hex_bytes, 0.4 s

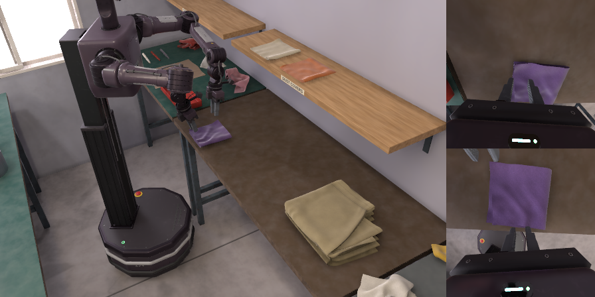R -213 1099 1661, 22 97 11, 57 -3 -82, 20. L -115 1099 1794, -10 98 -15, 44 -9 -89, 30. Base. Camera 1176, -4 59 80, 100 7 0

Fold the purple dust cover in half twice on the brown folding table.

7F587D8117FF7B9835B9A7CE7DA80C809823803BAC800800800
